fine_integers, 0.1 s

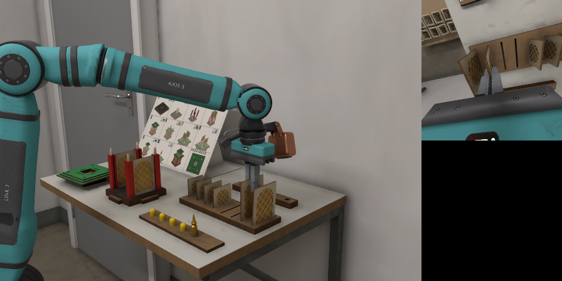R 647 -249 100, 0 0 -100, -22 98 0, 3. Camera 22 -1142 502, 48 84 -25, 87 -50 -2
64733,-24928,9961,3496,-31176,38,309

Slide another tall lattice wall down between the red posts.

64414,-24515,13726,3773,-31163,-107,6
